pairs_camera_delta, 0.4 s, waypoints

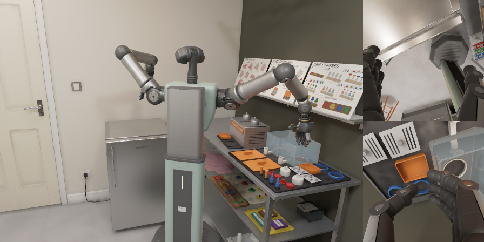R 757 137 1562, 15 93 34, -10 -33 94, 15, tips 0 -17 145, 23 15 147, 0 15 147, -23 15 146. L -245 -179 1981, -1 96 27, 97 7 -23, 126, tips 0 76 145, 23 -74 147, 0 -74 147, -23 -74 147. Base. Camera 728, 1 -96 -27

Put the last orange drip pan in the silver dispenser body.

R: position x=+57 y=+121 z=-26 rotation rx=-3.0 ry=-9.8 rz=-2.9 grip=-1 thumb thumb_x=+0 thumb_y=+0 thumb_z=+0 index index_x=+0 index_y=+1 index_z=-1 middle middle_x=+0 middle_y=+0 middle_z=+0 ring ring_x=+0 ring_y=+0 ring_z=-1 | L: position x=+1 y=+0 z=+0 rotation rx=+0.0 ry=+0.0 rz=+0.1 | base forward=+0 left=+0 turn_left=+0.0
